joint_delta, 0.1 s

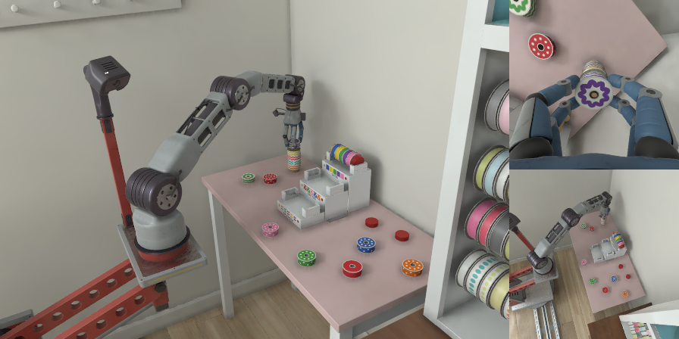R joints -25 56 50 1 74 -15, 974 316 136, -1 1 -100, 77 64 0, 39, tips 18 -28 146, 18 27 146, -18 28 146, -18 -28 146. Torso joints 366. Base. Camera 84 -1174 856, 38 81 -44, 89 -45 -6

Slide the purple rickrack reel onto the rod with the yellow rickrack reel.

R501504507500488499485t500511497i500484496m500483495r500517495
